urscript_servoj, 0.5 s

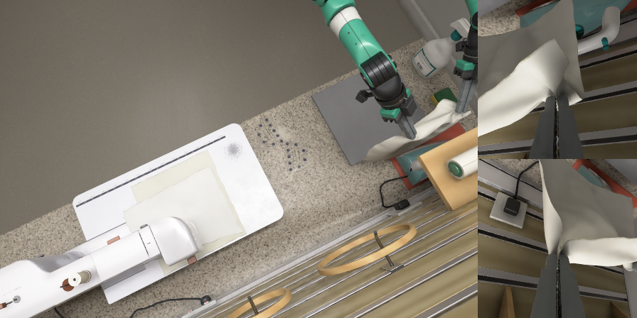R joints -1 23 70 26 -53 -37, 538 -106 1062, 63 36 -69, -50 87 0, 2. L joints -9 23 63 11 -42 -16, 537 79 1031, 66 -24 -71, 34 94 0, 2. Torso joints 522. Base. Camera 573 -632 1944, -19 9 -98, 44 90 0
servoj([-0.0125, 0.4033, 1.2155, 0.4593, -0.9309, -0.6532]) # right
rq_move(249) # right
servoj([-0.1635, 0.3986, 1.1082, 0.1925, -0.7398, -0.2754]) # left
rq_move(249) # left
set_torso([0.522])
set_base([0.000, 0.000, 0.0000])

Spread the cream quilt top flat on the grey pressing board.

rq_move(247) # right
servoj([-0.1668, 0.4015, 1.1033, 0.1897, -0.7372, -0.2715]) # left
rq_move(241) # left
